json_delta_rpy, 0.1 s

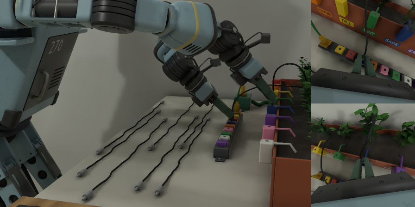R 728 -121 148, 64 22 -74, 32 -95 -1, 10. L 624 -17 68, 73 9 -67, 12 -99 -1, 10. Base. Camera 606 -1312 386, -15 96 -22, 99 15 0

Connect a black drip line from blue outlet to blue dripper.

{"right": {"grip": 0.00}, "left": {"position": {"x": -0.2, "y": 0.5, "z": -1.0}, "grip": 0.00}}
